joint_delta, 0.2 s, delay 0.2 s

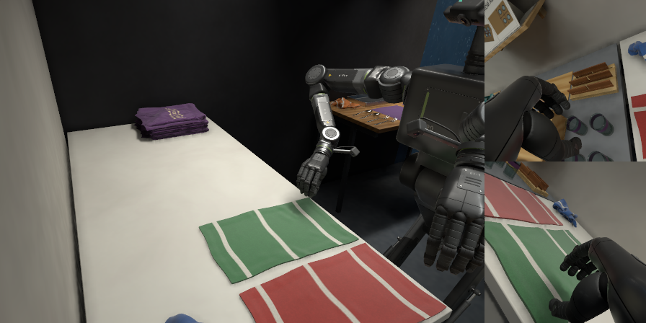R joints 55 82 -104 134 -37 -30 100, 333 -213 863, 36 22 -91, 78 47 42, 44, tips 15 17 124, 21 76 125, 4 77 126, -13 76 122, -28 79 109. L joints 95 55 -81 109 51 -91 76, 536 295 1097, 14 7 -99, -89 -43 -16, 44, tips 15 -17 124, 21 -76 125, 4 -76 125, -13 -77 122, -27 -79 109. Torso joints 319. Base. Camera 996 490 1442, -43 -78 -45, -88 47 2

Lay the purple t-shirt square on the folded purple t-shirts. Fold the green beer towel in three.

R542449490552704353373501t500500500i500500500m500500500r500500500l500500500 L470518475625491512555501t500500500i500500500m500499500r500500500l500500500 B500500500
